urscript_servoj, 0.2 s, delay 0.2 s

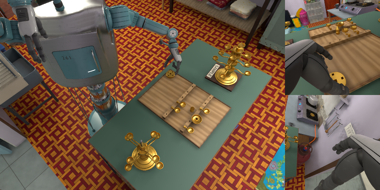R joints 148 20 -80 108 -69 100 -89, 287 -30 1455, 0 0 -100, 100 0 0, 96, tips 15 -12 123, 21 106 124, 4 106 125. L joints -53 6 61 90 105 -60 -44, 30 509 898, 32 -44 -84, -81 -59 0, 54, tips 15 0 124, 15 -94 125, 6 -43 74. Torso joints 446. Base. Camera 865 263 1939, -54 3 -84, 15 99 -7
servoj([2.5748, 0.3527, -1.3953, 1.8774, -1.1967, 1.7422, -1.5583]) # right
rq_move(0) # right
set_thumb([0.015, -0.012, 0.123]) # right
set_index([0.021, 0.106, 0.124]) # right
set_middle([0.004, 0.106, 0.125]) # right
servoj([-0.9187, 0.1077, 1.0661, 1.5726, 1.8320, -1.0504, -0.7638]) # left
rq_move(112) # left
set_thumb([0.015, 0.000, 0.124]) # left
set_index([0.015, -0.094, 0.125]) # left
set_middle([0.006, -0.043, 0.074]) # left
set_torso([0.446])
set_base([0.000, 0.000, 0.0000])

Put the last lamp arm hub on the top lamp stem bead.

servoj([-0.8797, 0.1165, 1.0594, 1.4872, 1.8359, -1.0559, -0.8245]) # left
set_middle([0.007, -0.043, 0.074]) # left
